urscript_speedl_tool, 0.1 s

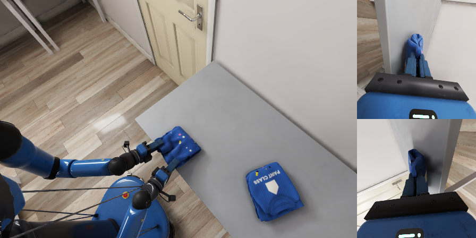R -101 921 226, 54 39 74, -31 92 -25, 9. L -176 921 322, 72 40 57, 31 -92 25, 10. Base. Camera 985, -8 90 44, 100 9 0

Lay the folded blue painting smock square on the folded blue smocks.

speedl(in_tool([0.013, -0.089, 0.003, -0.37, -0.03, 0.15]), a=5) # right
rq_move(239) # right
speedl(in_tool([0.001, 0.081, 0.015, 0.41, 0.01, 0.01]), a=5) # left
rq_move(241) # left
set_base([0.000, 0.000, 0.00])
